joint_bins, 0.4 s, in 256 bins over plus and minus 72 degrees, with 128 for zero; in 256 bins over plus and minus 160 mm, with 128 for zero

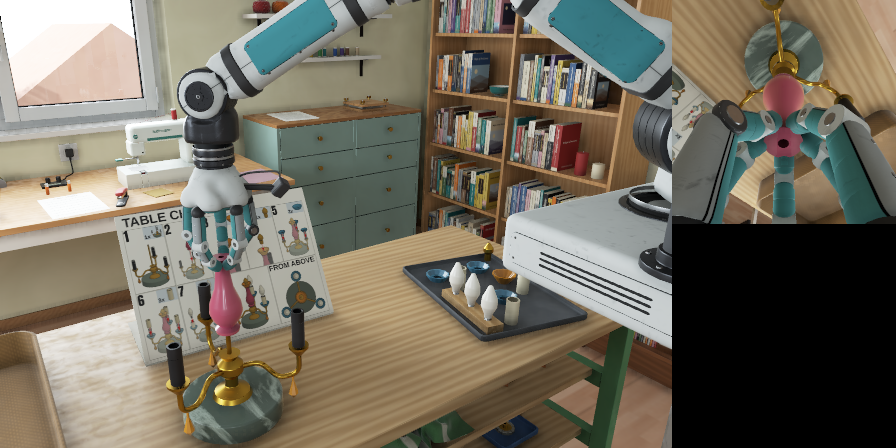R joints -54 45 76 0 58 -36, 443 521 287, 0 0 -100, 1 100 0, 19, tips 0 -16 145, 15 -4 146, 11 13 146, -11 15 147, -16 -7 146. Torso joints 850. Base. Camera -332 748 628, 82 -46 -34, -49 -87 -1

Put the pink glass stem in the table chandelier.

128 133 129 128 122 128 7 128 128 128 128 128 128 128 128 128 128 128 128 128 128 128 128 128 128 128
